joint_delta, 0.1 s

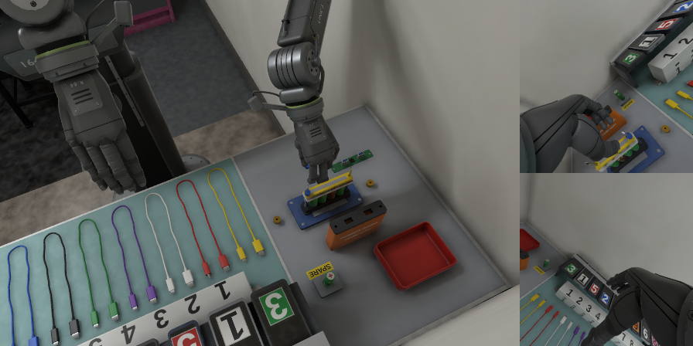R joints 137 5 -113 101 -84 67 -87, 469 74 379, 0 0 -100, 100 0 0, 81, tips 13 -10 103, 18 89 104, 3 90 105, -11 90 102, -24 88 86. L joints 60 81 -72 119 53 -54 48, 483 347 163, 0 0 -100, -100 0 0, 25, tips 12 -20 104, 20 -58 105, 5 -58 105, -8 -34 55, -18 -33 50. Torso joints 782. Base. Camera 805 147 774, -50 16 -85, 39 92 -6

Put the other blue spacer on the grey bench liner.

R500500501500501500500500 L468461472460435540535499t500500500i500501500m500501500r500500500l500500500 B500500500
